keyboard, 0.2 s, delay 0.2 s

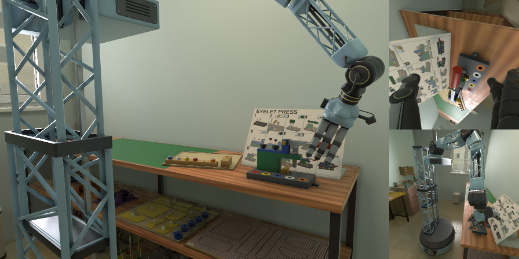R 463 165 964, -14 83 55, -52 41 -75, 152, tips 0 -92 176, 30 120 161, 0 90 178, -30 119 162. Base. Camera 332, 0 12 99, 100 1 0

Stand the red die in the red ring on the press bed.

> a16 r13 w10 k1 q4 x7 thumb 0 7 0 middle 0 -7 0
